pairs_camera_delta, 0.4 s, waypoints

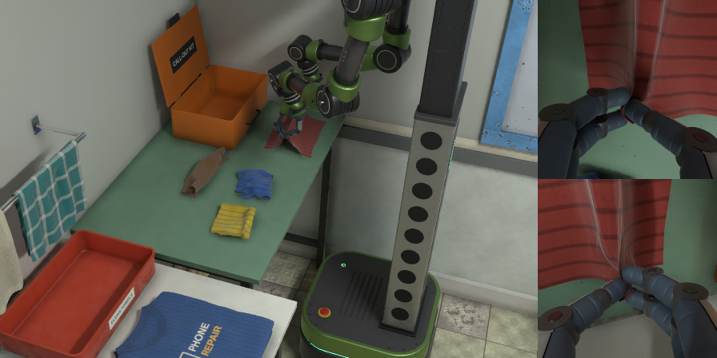R 125 -279 2579, -23 69 68, -91 -40 10, 0, tips 0 -8 144, 12 4 146, -12 3 146. L 56 -158 2421, -23 72 65, 91 40 -12, 0, tips 0 6 142, 12 -6 144, -12 -5 144. Base. Camera 1401, 1 -80 -60

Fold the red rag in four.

R: position x=-23 y=-34 z=-16 rotation rx=+2.6 ry=-5.4 rz=+6.3 thumb thumb_x=+0 thumb_y=+18 thumb_z=-9 index index_x=+0 index_y=-15 index_z=-7 middle middle_x=+0 middle_y=-14 middle_z=-8 | L: position x=-25 y=-34 z=-16 rotation rx=+2.8 ry=-5.3 rz=+7.0 thumb thumb_x=+0 thumb_y=-13 thumb_z=-6 index index_x=+0 index_y=+11 index_z=-4 middle middle_x=+0 middle_y=+11 middle_z=-5 | base forward=+0 left=+0 turn_left=+0.0
